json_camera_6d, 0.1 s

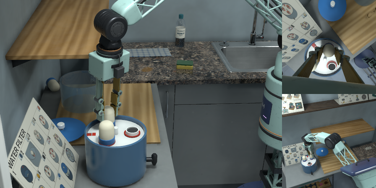R -123 66 1524, -7 86 51, 71 -32 63, 51. Camera 946, 0 -90 -45
{"arm": {"position": [-0.123, 0.066, 1.524], "rotation": [-0.705, -0.406, 0.581, 0.705, -0.320, 0.633], "gripper": 0.051}}

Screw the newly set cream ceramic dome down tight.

{"arm": {"position": [-0.123, 0.066, 1.524], "rotation": [-0.432, -0.496, 0.753, 0.900, -0.191, 0.391], "gripper": 0.040}}
